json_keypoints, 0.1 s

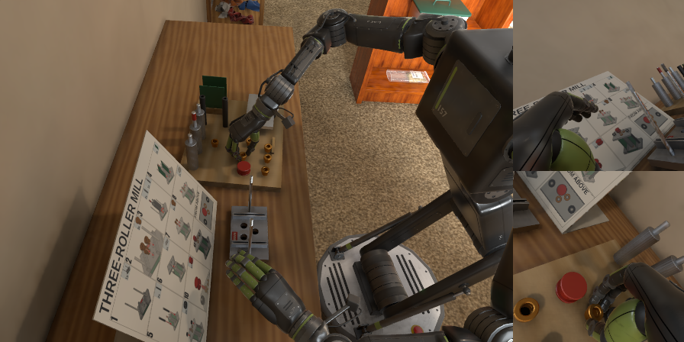R 541 -213 43, 0 0 -100, 97 24 0, 14, tips 15 33 123, 23 63 125, 5 62 124, -9 40 60, -21 40 54. L 581 206 107, 44 -67 -60, -42 44 -80, 96, tips 15 12 123, 21 -106 124, 4 -106 125, -13 -107 122, -28 -104 102. Base. Camera 668 555 839, -14 -65 -74, -99 16 5
{"right": {"points": [540.7, -212.5, 163.4, 524.1, -217.0, 43.4, 557.5, -208.7, 43.4], "thumb": [14.5, 33.2, 123.2], "index": [23.0, 63.1, 124.9], "middle": [5.4, 62.2, 123.8], "ring": [-9.4, 40.1, 60.1], "little": [-21.1, 39.6, 54.3]}, "left": {"points": [528.5, 286.7, 178.4, 556.9, 231.3, 60.6, 605.4, 180.8, 153.1], "thumb": [15.0, 12.0, 123.1], "index": [21.1, -105.7, 124.2], "middle": [4.0, -106.2, 125.3], "ring": [-12.5, -106.9, 121.5], "little": [-28.1, -104.4, 102.2]}, "base": [0.0, 0.0, 0.000]}

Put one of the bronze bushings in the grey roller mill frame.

{"right": {"points": [540.7, -212.6, 163.4, 531.1, -215.4, 43.4, 550.5, -210.6, 43.4], "thumb": [19.0, 62.2, 110.2], "index": [21.0, 45.6, 118.4], "middle": [5.4, 48.8, 118.3], "ring": [-9.5, 40.1, 58.7], "little": [-21.1, 40.6, 52.3]}, "left": {"points": [528.5, 286.7, 178.5, 556.9, 231.2, 60.7, 605.3, 180.8, 153.2], "thumb": [15.0, 11.9, 123.1], "index": [21.1, -105.6, 124.2]}, "base": [0.0, 0.1, 0.000]}
